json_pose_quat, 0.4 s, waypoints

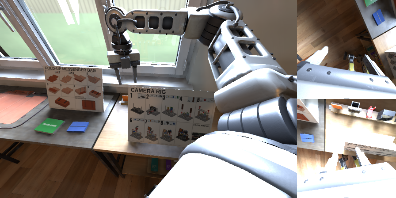R 455 -229 312, 2 -1 -100, -39 -92 0, 55. L 392 281 338, 15 0 -99, 0 -100 0, 110. Base. Head -40 41. Camera 104 -54 539, 58 -48 -66, -64 -76 0
{"right": {"position": [0.455, -0.229, 0.312], "rotation": [0.001, 0.979, -0.201, 0.013], "gripper": 0.055}, "left": {"position": [0.392, 0.281, 0.338], "rotation": [0.002, 0.997, -0.001, 0.075], "gripper": 0.110}, "base": [0.000, 0.000, 0.000], "head": [-0.700, 0.720]}

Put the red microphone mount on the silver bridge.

{"right": {"position": [0.492, -0.293, 0.283], "rotation": [0.039, 0.868, -0.495, -0.001], "gripper": 0.064}, "left": {"position": [0.392, 0.281, 0.337]}}
